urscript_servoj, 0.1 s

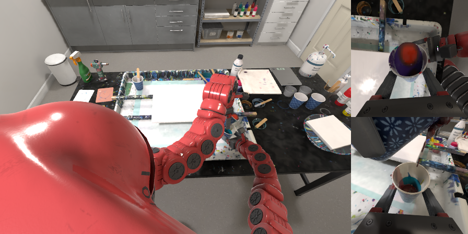R joints 8 14 -15 7 36 -14 105, 694 196 60, 43 75 -51, 87 -50 0, 59. L joints 40 15 -30 18 -37 -40 129, 661 210 176, 18 -13 -98, -57 -82 0, 59. Torso joints 717. Camera 141 53 818, 46 43 -78, 68 -73 0
servoj([0.1404, 0.2462, -0.2692, 0.1283, 0.6214, -0.2408, 1.8413]) # right
rq_move(67) # right
servoj([0.7012, 0.2671, -0.5305, 0.3216, -0.6389, -0.6920, 2.2585]) # left
rq_move(68) # left
set_torso([0.717])

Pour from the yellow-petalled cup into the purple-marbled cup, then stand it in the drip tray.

servoj([0.1405, 0.2452, -0.2694, 0.1298, 0.6183, -0.2417, 1.8434]) # right
rq_move(73) # right
servoj([0.6800, 0.2277, -0.5440, 0.3723, -0.6746, -0.6839, 2.1346]) # left
rq_move(73) # left
